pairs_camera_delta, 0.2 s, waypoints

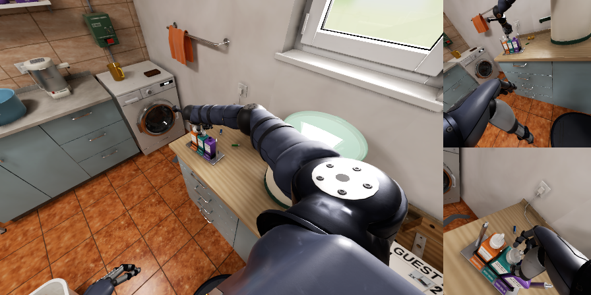R -104 -88 925, -6 66 75, 47 -65 60, 22, tips 8 20 124, 22 70 125, 6 44 69, -10 41 62, -21 40 56. L -262 415 473, 33 59 74, -7 80 -60, 96, tips 15 12 123, 21 -106 124, 4 -106 125, -13 -107 122, -28 -104 102. Base. Head -44 47. Camera 776, 0 -68 -73

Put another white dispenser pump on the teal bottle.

R: position x=+0 y=+0 z=+0 rotation rx=+0.3 ry=-0.3 rz=+0.4 grip=-13 thumb thumb_x=-13 thumb_y=+10 thumb_z=+0 index index_x=+12 index_y=-9 index_z=+0 middle middle_x=+0 middle_y=+0 middle_z=-1 ring ring_x=+0 ring_y=+0 ring_z=+0 little little_x=+0 little_y=+0 little_z=-1 | L: position x=+0 y=+0 z=-1 | base forward=+0 left=+0 turn_left=+0.0 | head pan=+0.3 tilt=+0.0
